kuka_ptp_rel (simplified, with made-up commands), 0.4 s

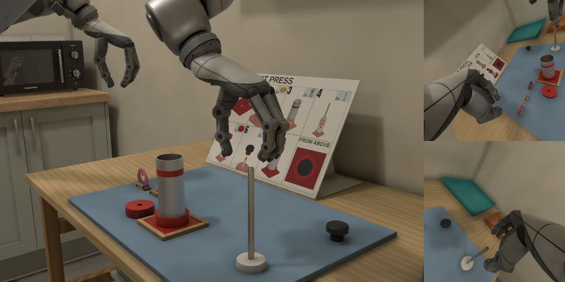R joints 128 53 -116 102 -83 94 -49, 561 -209 207, 2 -7 -100, 33 -94 7, 59, tips 12 13 134, 25 88 136, 6 89 135, -11 89 132. L joints 78 88 -48 126 96 -70 32, 561 276 276, 0 0 -100, -87 50 0, 14, tips 16 -35 134, 25 -66 135, 7 -66 135, -11 -66 131. Torso joints 577. Camera 158 -695 365, 55 80 -23, 82 -57 -2

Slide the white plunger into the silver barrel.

R: PTP_REL {A1 -0.85, A2 -0.22, A3 -0.13, A4 0.36, A5 -0.36, A6 -0.53, A7 0.54}
R: GRIP(59.0)
R: SET_middle({middle_x 0.0, middle_y -1.7, middle_z 0.0})
R: SET_ring({ring_x 0.0, ring_y -1.1, ring_z 0.0})
L: PTP_REL {A1 0.05, A2 -0.06, A3 -0.01, A4 -0.01, A5 -0.02, A6 -0.06, A7 0.04}
L: GRIP(14.6)
